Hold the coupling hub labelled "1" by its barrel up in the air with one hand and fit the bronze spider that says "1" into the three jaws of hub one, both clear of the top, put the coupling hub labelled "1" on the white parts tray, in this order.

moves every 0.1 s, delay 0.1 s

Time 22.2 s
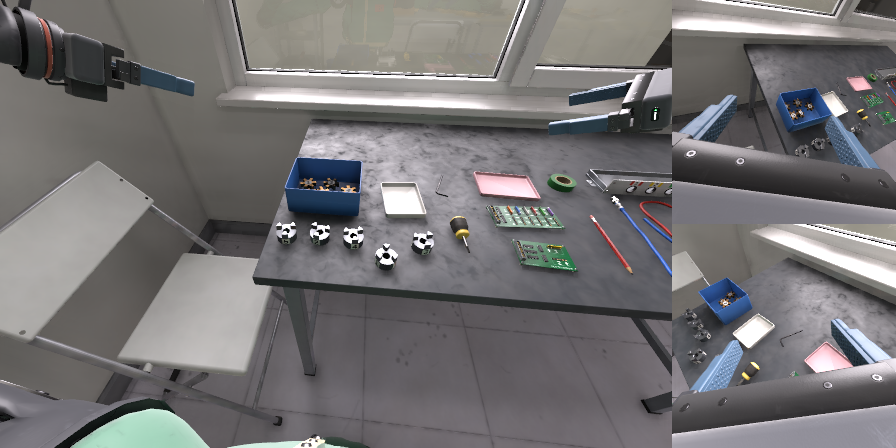C545 R600551373438547563566488574110e695558232 L435537369553550569582492443110e314580283

R476510486499494499500e499504509 L522507514495493503500
R476511486499494499500e498507511 L521508514495494503500
R477510488498494499500 L521507515495494502500e511409510
R475511487498494499500 L524509515495494502500e519414518
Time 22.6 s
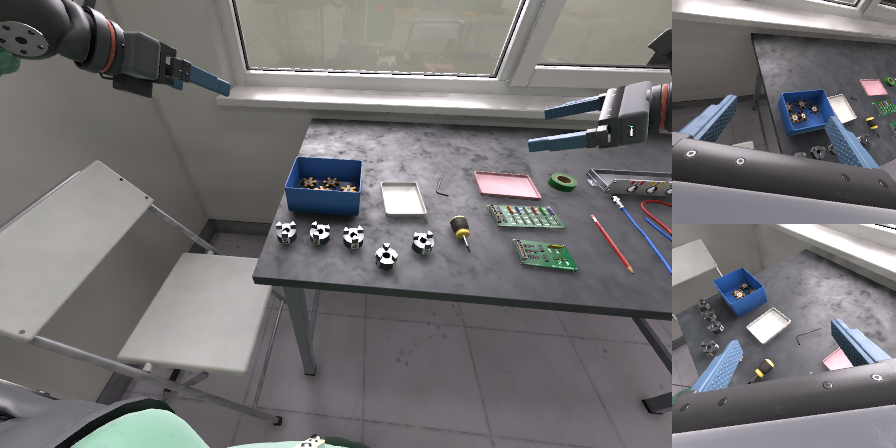C545 R590556367434550556559489580110e694558235 L444540376544557569587491451110e311543285

R474514486498493499500 L526515514494493503500e527418525
R471513484498493499500 L528515514495492503500
R467516482498492499500 L530521513495491503500
R463520480498491498500 L533528512496490503500
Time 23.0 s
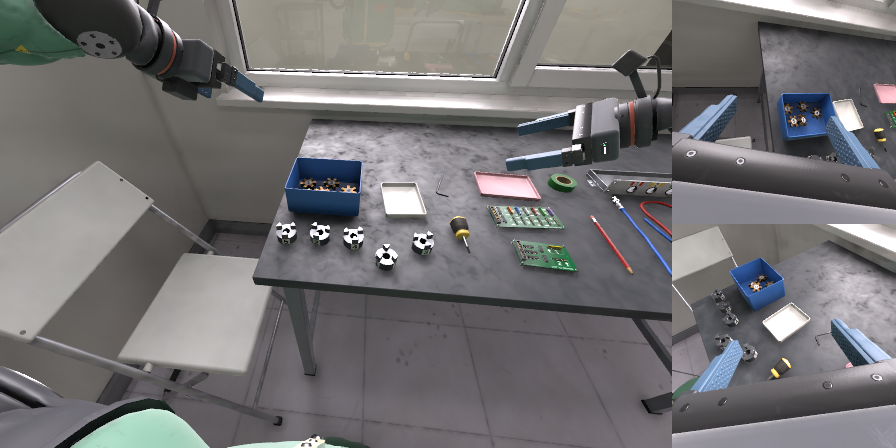C545 R578562362430552548551490585110e694561239 L455546383534565568592492462110e321509293

R459523479497489498493e496509524 L535534510497489503500
R458525478497488498500 L535540507498488503500
R457527477497488498485 L533543504499488503500
R457530476496488498500 L532545501500488503500
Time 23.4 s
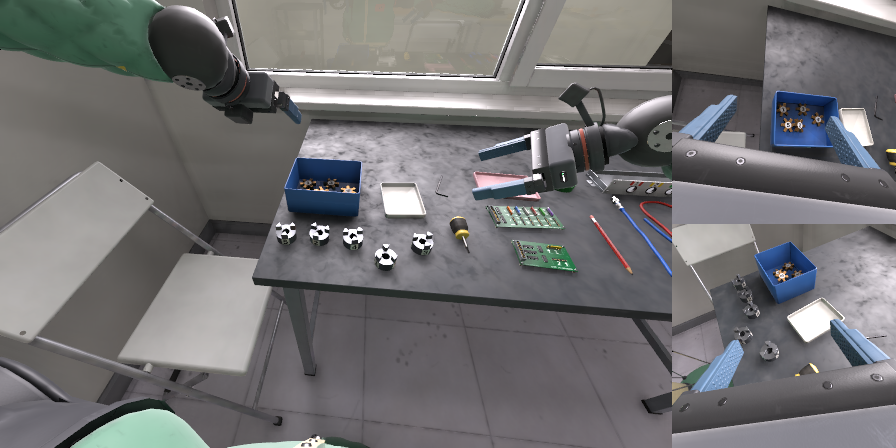C545 R562572354425556536538492592103e692564248 L469561388520569569597494477110e343484312

R459530478496488498493 L530544500501489503500
R459530478497488498500 L530545499501489503500
R460531478497488498492e486519534 L526538499501490502500
R461531478497488498500e485519534 L514520499
